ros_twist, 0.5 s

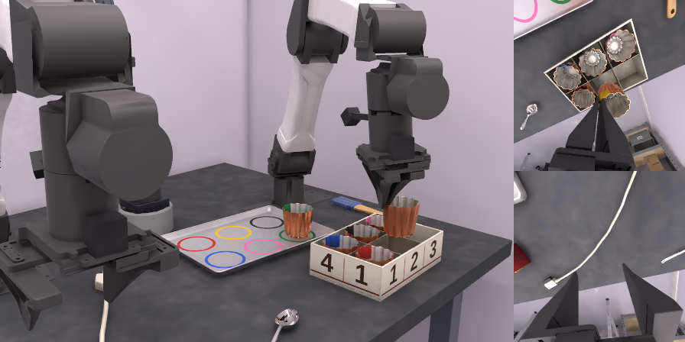R 398 -294 121, -3 -1 -100, -3 100 -1, 75. L 389 184 118, 7 8 -99, 54 84 10, 4. Camera 878 -463 386, -74 61 -27, 64 77 0

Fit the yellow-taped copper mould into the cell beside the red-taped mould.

right_twist: {linear: {x: 0.000, y: 0.000, z: 0.000}, angular: {x: 0.00, y: 0.00, z: 0.00}}
right_gripper: {position: 0.075}
left_twist: {linear: {x: 0.002, y: -0.008, z: -0.010}, angular: {x: 0.00, y: 0.01, z: 0.01}}
left_gripper: {position: 0.000}
